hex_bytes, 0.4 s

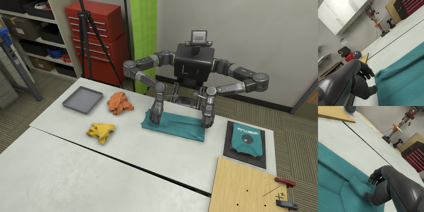R 21 976 780, -2 100 -8, -25 -8 -96, 30, tips 15 24 125, 21 69 125, 4 70 125, -13 70 121, -28 72 109. L 313 958 734, -10 91 -41, 23 42 88, 26, tips 15 -26 125, 21 -67 126, 4 -67 125, -13 -68 122, -28 -70 110. Base. Camera 1026, 2 73 68, 100 -2 0

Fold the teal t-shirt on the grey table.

81284C82D8D27FF7FFAE68008008008008008008008008008008008008008008007FE82375762D801800BB4800800800800800800800800800800800800800800800800800800
